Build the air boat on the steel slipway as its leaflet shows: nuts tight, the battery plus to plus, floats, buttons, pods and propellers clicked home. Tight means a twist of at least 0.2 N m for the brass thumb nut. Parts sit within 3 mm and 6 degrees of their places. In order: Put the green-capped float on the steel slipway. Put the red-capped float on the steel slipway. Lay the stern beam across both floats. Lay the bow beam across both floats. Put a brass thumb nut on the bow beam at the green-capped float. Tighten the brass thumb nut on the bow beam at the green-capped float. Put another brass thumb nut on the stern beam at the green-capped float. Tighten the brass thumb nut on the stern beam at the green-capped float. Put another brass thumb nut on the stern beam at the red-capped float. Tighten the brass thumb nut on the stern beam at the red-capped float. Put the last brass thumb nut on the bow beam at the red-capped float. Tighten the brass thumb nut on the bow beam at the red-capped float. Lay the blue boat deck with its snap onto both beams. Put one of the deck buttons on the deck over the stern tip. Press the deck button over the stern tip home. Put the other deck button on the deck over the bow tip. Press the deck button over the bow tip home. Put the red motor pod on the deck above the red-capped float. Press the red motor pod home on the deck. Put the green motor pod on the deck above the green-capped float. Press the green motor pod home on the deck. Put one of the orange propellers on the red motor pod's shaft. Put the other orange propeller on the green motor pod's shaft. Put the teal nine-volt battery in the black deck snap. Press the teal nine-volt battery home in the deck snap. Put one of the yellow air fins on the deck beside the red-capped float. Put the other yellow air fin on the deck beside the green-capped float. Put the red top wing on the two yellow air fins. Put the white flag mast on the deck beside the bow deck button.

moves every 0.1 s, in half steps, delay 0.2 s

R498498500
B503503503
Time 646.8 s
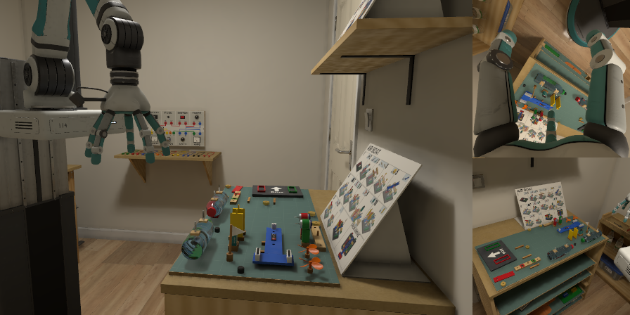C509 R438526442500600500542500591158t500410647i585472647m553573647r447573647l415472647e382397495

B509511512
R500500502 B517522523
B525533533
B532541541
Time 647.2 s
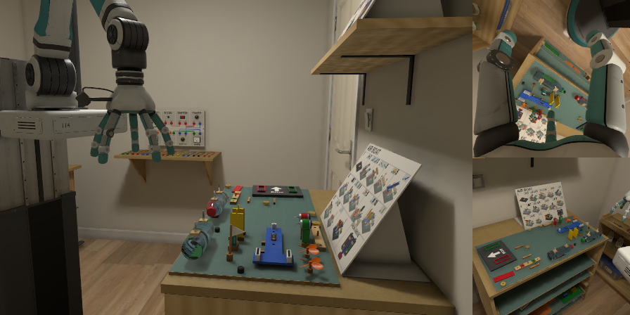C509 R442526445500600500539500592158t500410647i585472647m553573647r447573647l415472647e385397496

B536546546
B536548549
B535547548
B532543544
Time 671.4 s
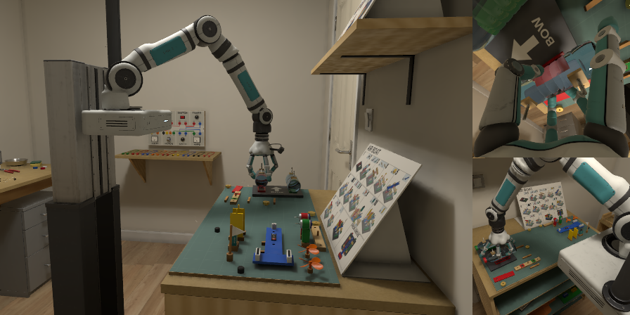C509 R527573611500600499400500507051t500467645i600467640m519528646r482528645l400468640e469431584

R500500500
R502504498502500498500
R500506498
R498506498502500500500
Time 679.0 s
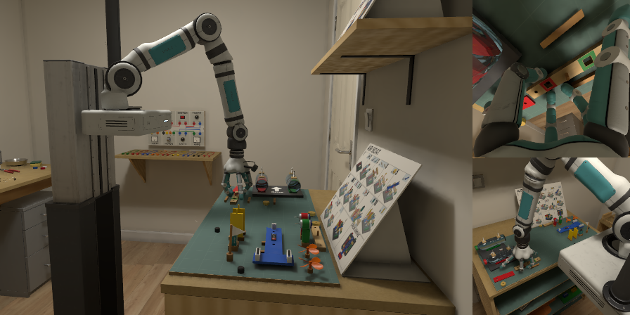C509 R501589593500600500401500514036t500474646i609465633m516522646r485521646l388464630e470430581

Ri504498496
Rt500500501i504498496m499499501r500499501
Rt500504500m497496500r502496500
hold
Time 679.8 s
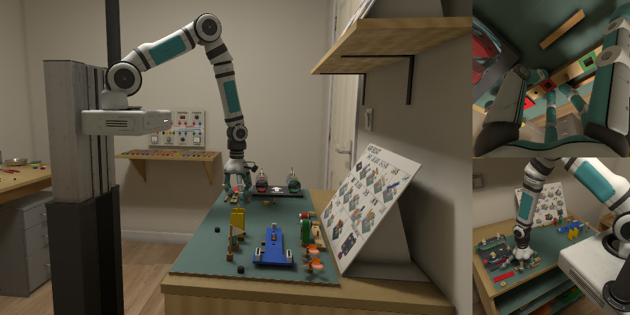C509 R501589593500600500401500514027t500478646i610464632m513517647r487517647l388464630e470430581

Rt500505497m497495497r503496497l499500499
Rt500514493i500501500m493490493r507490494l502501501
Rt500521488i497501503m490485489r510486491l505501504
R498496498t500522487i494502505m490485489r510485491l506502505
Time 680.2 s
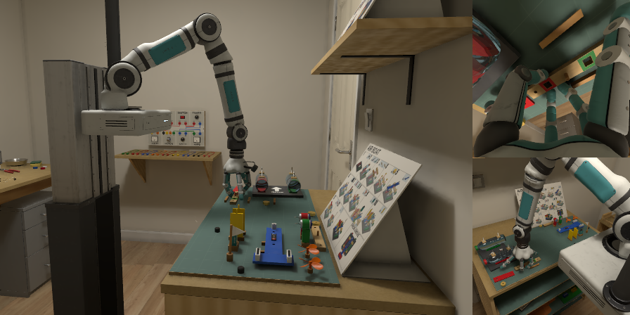C509 R501589593500600499401500514024t500478647i610464632m511515648r489516646l388464630e470430581

R496484498i494502504r508485491l505502504
R498472498i495502504m495485491r504485492l503501502
R498466500i494502504m496485492l502501501
R498468500i494502504m497485492r503485492
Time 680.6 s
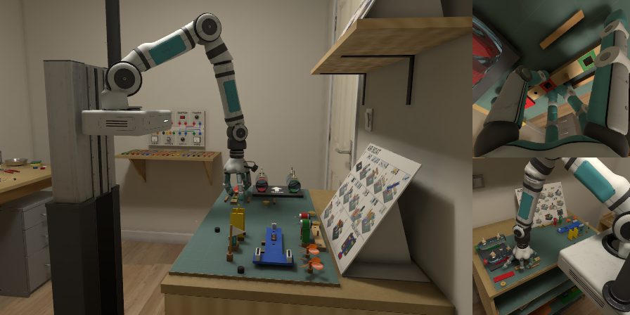C509 R501588593500600500401500514019t500480646i604466637m507514645r493515645l398467638e469429581

R498468498i496501503m497484492r503484492
R498468498i496501502m498484492l497499498
R498466498
R498466500i499500500m499484492r502484492
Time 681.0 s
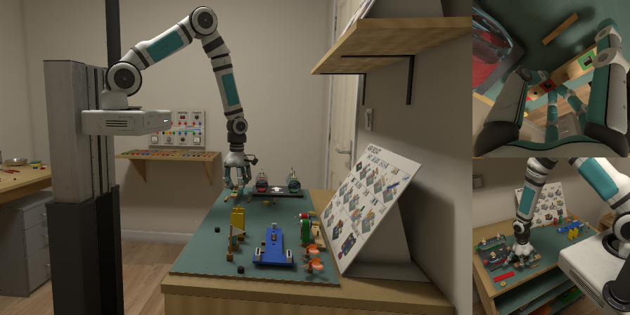C509 R501581593500600500401500514019t500480646i598468641m507514645r493514645l404469643e466424579

R498468498i498501501r501483492
R498468498i496501502
R498468498m500483493r501483492
R498466500
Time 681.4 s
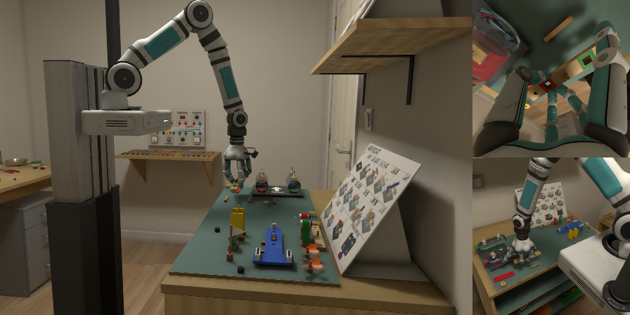C509 R501575593500600500401500514019t500480646i595469642m507514645r492514645l403469642e462419578

R498466500i498501501r500483492
R498468498
R496468498i498501501m501483492r499483492
R498468498500502500500
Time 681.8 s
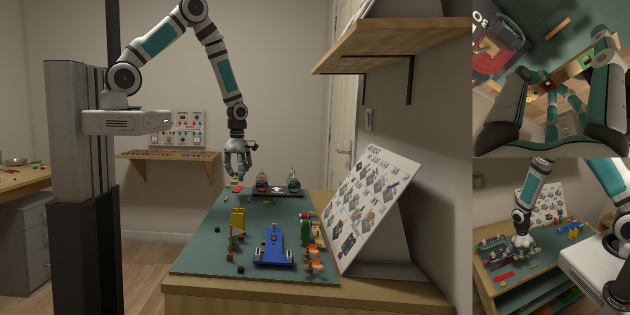C509 R501568594500600500401500514018t500480646i591470644m508514645r492514645l402469642e458414576

R502470498500516500500
R506476499500534500500t500522486i499500500m503484493r498483493
R512484501500556500500
R516490502500572500500
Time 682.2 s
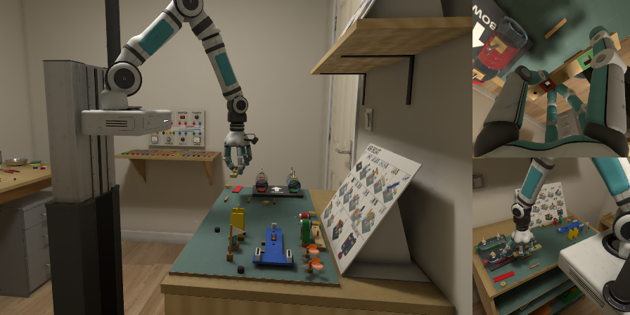C509 R501561593500600500402500519018t500480646i590471645m508513645r492513645l402469642e454410574

R518494502500580500500
R518494502500582500500t500523486m504484494r497484493
R520494502500582500500
R520496502500582500500m505484494r496483494
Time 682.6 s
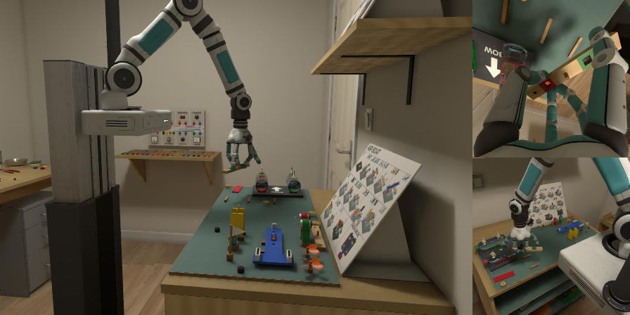C509 R505559594500600500423500564018t500479646i589471645m508513645r492513645l402469642e454410574

R520496502500582498500
R518498500500580498500
R520498500500580500500t500523485m506484494r495483493
R520498502500582500500
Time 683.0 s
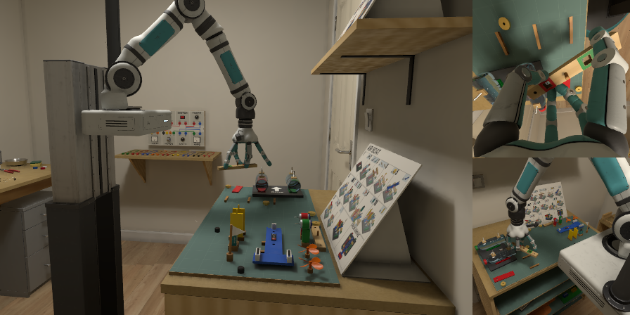C509 R510558595500600500475500597019t500479646i589471645m508513645r491513645l402469642e456412574

R520496502500582500500
R518496500500582500500
R520496500500582498500t500524485m507484494r494483493
R518498502500582498500
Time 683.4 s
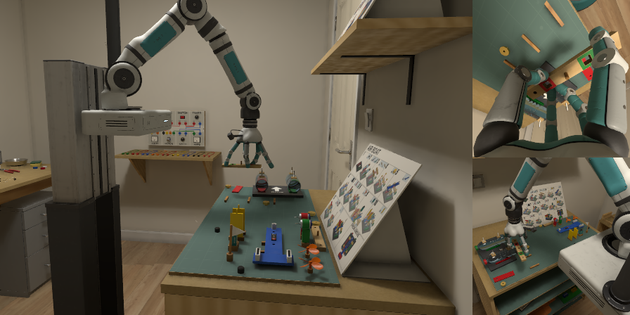C509 R514558595500600500535500594019t500479646i589471645m509513645r491513645l402469642e458413574

R518498502500582500500m508484495r493483494
R518498502500582500500
R520498502500582498500
R520498500502582498500
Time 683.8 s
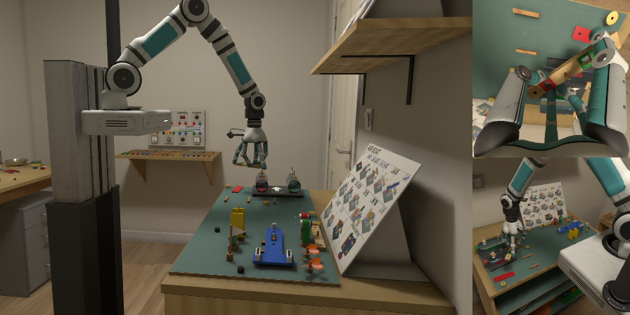C509 R519558596500600500583500555019t500479646i589471645m509513645r491513645l402469642e460415574

R520496500502582498500m505484494
R518496502500582500500
R518498502500582500500
R520498502500582500500
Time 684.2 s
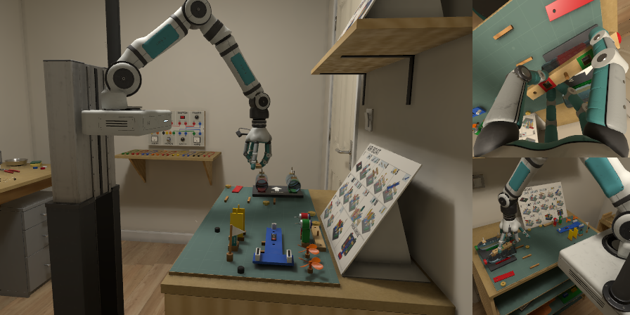C509 R524558597500600500600500496020t500479646i589471645m510513646r491513646l402469642e462417574

R520498502500582498500
R518498502500582498500
R518498500500580500500
R520498500500580500500
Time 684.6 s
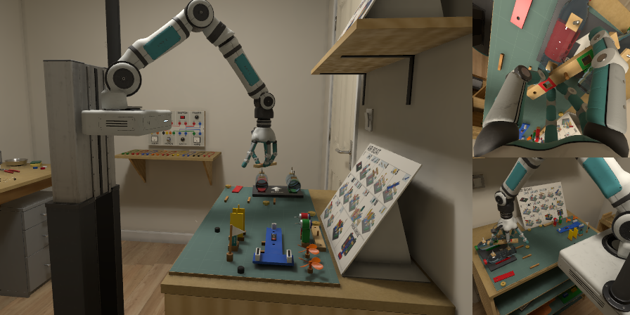C509 R529558597500600499579499439020t500479646i589471645m510513646r490513646l402469642e464420575

R520496502500582498500
R518498502500580498500
R514504500500564498500
R510508499500546500500
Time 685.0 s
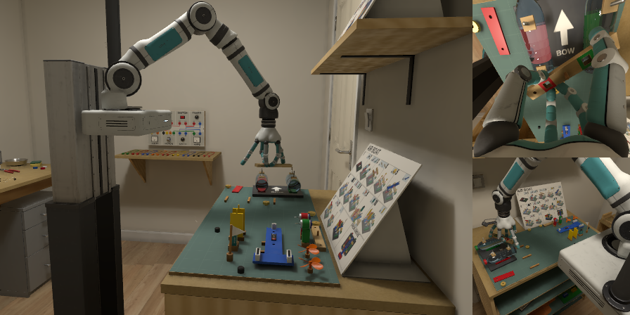C509 R533558598500600499529499404020t500479646i589471645m510513646r490513646l402469642e466422575

R504504498500524500500
hold
hold
hold
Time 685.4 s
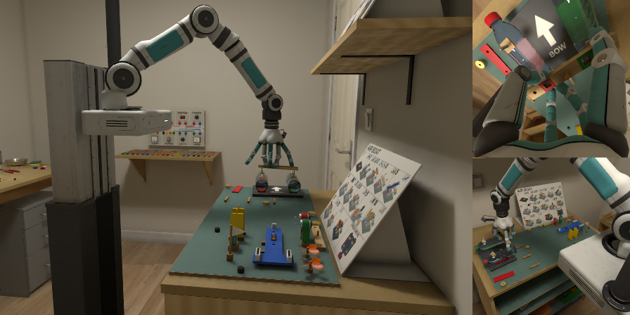C509 R536560598500600499493499400020t500479646i589471645m510513646r490513646l402469642e468424576

R496504496499500492500
R494508495499500488500
R494506497499500492500
R496506498
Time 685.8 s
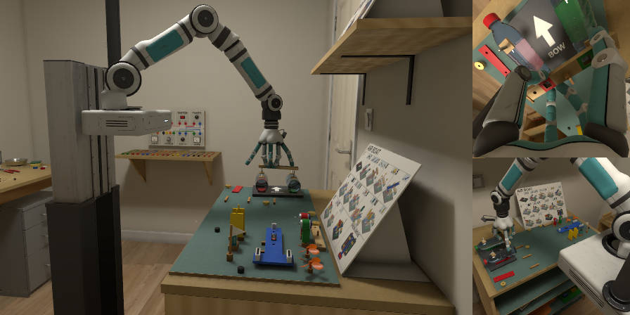C509 R536560598502600498493499400020t500479646i589471645m510513646r490513646l402469642e467424576

R498506498
R498506498
R496504498
R496502500
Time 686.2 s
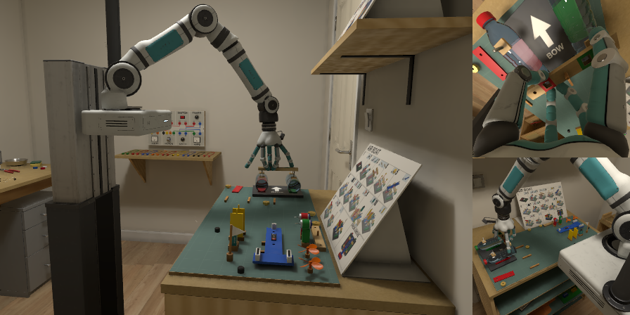C509 R536562598506600498493498400020t500479646i589471645m510513646r490513646l402469642e467424576

hold
R498498498
R498498498t500525484r494484494
hold
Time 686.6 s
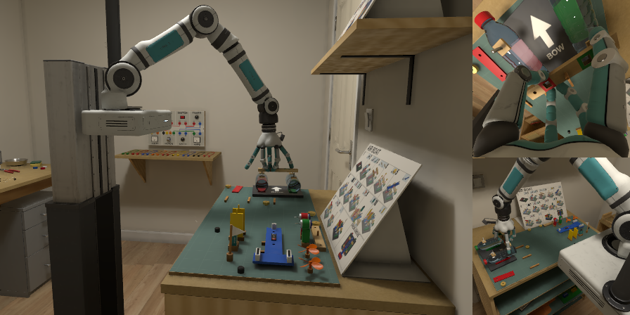C509 R536563598506600498493498400020t500479646i589471645m510513646r490513646l402469642e467424576

R498500498
R498508498
R498518498
R498522498
R498520498
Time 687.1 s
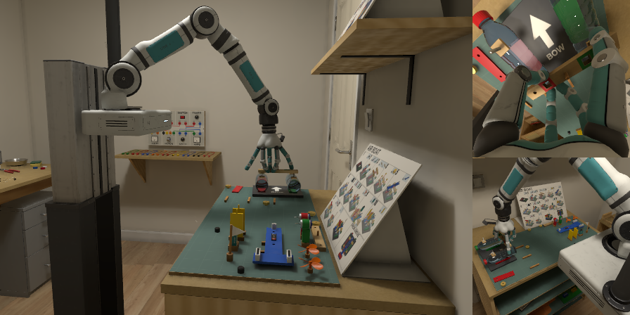C509 R536565598506600498493498400020t500479646i589471645m510513646r490513646l402469642e468425576

R496512500
hold
R496498498
hold
